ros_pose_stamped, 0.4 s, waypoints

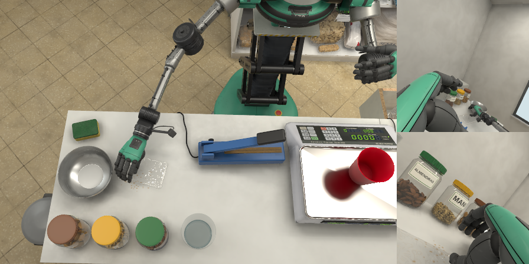R 711 -611 49, 63 -23 -74, 70 -25 67, 42, tips 15 19 124, 21 75 126, 4 75 125, -12 76 122, -28 78 109. L 454 72 430, -20 -92 -33, -86 33 -40, 96, tips 15 12 123, 21 -106 124, 4 -106 125, -13 -107 122, -28 -104 102. Camera 1025 -388 1236, -38 1 -93, -2 100 2
right_pose: {position: {x: 0.7110, y: -0.6114, z: 0.0494}, orientation: {x: 0.762, y: 0.538, z: 0.207, w: 0.296}}
right_gripper: {position: 0.0416}
right_thumb: {thumb_x: 0.0152, thumb_y: 0.0185, thumb_z: 0.1244}
right_index: {index_x: 0.0207, index_y: 0.0753, index_z: 0.1256}
right_middle: {middle_x: 0.0043, middle_y: 0.0749, middle_z: 0.1253}
right_ring: {ring_x: -0.0123, ring_y: 0.0759, ring_z: 0.1217}
right_little: {little_x: -0.0276, little_y: 0.0780, little_z: 0.1091}
left_pose: {position: {x: 0.4541, y: 0.0721, z: 0.4300}, orientation: {x: 0.363, y: -0.732, z: 0.450, w: 0.361}}
left_gripper: {position: 0.0960}
left_thumb: {thumb_x: 0.0150, thumb_y: 0.0120, thumb_z: 0.1231}
left_index: {index_x: 0.0211, index_y: -0.1056, index_z: 0.1242}
left_middle: {middle_x: 0.0040, middle_y: -0.1062, middle_z: 0.1253}
left_ring: {ring_x: -0.0126, ring_y: -0.1069, ring_z: 0.1215}
left_little: {little_x: -0.0281, little_y: -0.1044, little_z: 0.1022}

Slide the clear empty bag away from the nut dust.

right_pose: {position: {x: 0.7110, y: -0.6126, z: 0.0478}, orientation: {x: 0.762, y: 0.538, z: 0.206, w: 0.295}}
right_thumb: {thumb_x: 0.0151, thumb_y: 0.0180, thumb_z: 0.1244}
right_index: {index_x: 0.0207, index_y: 0.0757, index_z: 0.1256}
right_middle: {middle_x: 0.0043, middle_y: 0.0755, middle_z: 0.1253}
right_ring: {ring_x: -0.0124, ring_y: 0.0753, ring_z: 0.1217}
left_pose: {position: {x: 0.4535, y: 0.0719, z: 0.4302}, orientation: {x: 0.363, y: -0.732, z: 0.450, w: 0.361}}
